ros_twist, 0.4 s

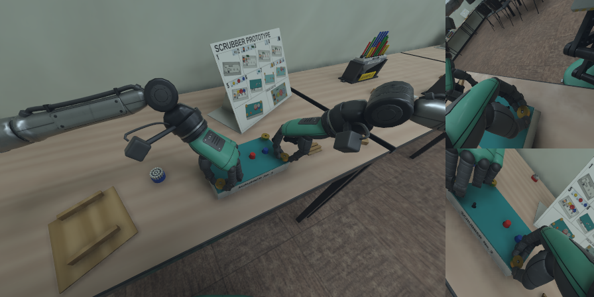R 518 -174 54, 0 0 -100, 69 72 0, 15, tips 12 30 123, 25 59 125, 6 62 125, -10 40 60, -21 40 54. L 434 7 55, -1 0 -100, 32 95 0, 15, tips 17 -32 124, 24 -64 125, 6 -61 124, -10 -40 59, -21 -39 54. Base. Head 0 26. Camera 244 0 368, 69 0 -72, 0 -100 0

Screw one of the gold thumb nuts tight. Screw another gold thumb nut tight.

right_twist: {linear: {x: 0.001, y: 0.000, z: -0.001}, angular: {x: -0.01, y: 0.02, z: -0.45}}
right_gripper: {position: 0.000}
right_thumb: {thumb_x: 0.004, thumb_y: 0.001, thumb_z: 0.000}
right_index: {index_x: 0.000, index_y: 0.000, index_z: 0.000}
right_middle: {middle_x: 0.000, middle_y: 0.000, middle_z: 0.000}
right_ring: {ring_x: 0.000, ring_y: 0.002, ring_z: -0.004}
right_little: {little_x: -0.002, little_y: 0.004, little_z: -0.008}
left_twist: {linear: {x: 0.000, y: 0.000, z: 0.000}, angular: {x: -0.01, y: -0.02, z: -0.45}}
left_gripper: {position: 0.000}
left_thumb: {thumb_x: -0.003, thumb_y: 0.000, thumb_z: 0.000}
left_index: {index_x: 0.000, index_y: 0.000, index_z: 0.000}
left_middle: {middle_x: 0.000, middle_y: 0.000, middle_z: 0.000}
left_ring: {ring_x: 0.000, ring_y: -0.002, ring_z: -0.007}
left_little: {little_x: -0.001, little_y: -0.003, little_z: -0.002}
cmd_vel: {linear: {x: 0.000, y: 0.000}, angular: {z: 0.000}}
head: {pan: 0.00, tilt: 0.00}
